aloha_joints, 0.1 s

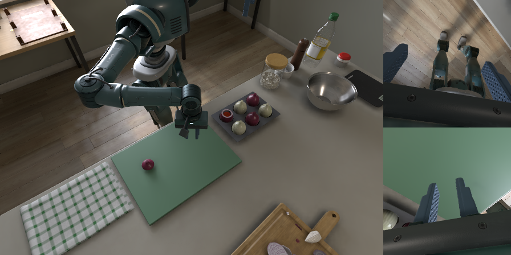R joints 60 89 -62 113 -91 88 -86, 359 -434 1020, 0 1 -100, -94 -34 -1, 26. L joints 126 43 -96 108 121 -99 66, 380 163 1230, 0 0 -100, 0 -100 0, 110. Torso joints 467. Base. Camera 556 -894 1748, -23 54 -81, 92 39 0
[2.193, 0.751, -1.678, 1.890, 2.104, -1.731, 1.158, 1.00, 1.038, 1.549, -1.078, 1.965, -1.589, 1.531, -1.510, 0.24, 0.467, 0.000, 0.000, 0.000]

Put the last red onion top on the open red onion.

[2.194, 0.751, -1.679, 1.890, 2.104, -1.731, 1.158, 1.00, 0.999, 1.715, -1.109, 1.982, -1.534, 1.446, -1.674, 0.24, 0.467, 0.000, 0.000, 0.000]
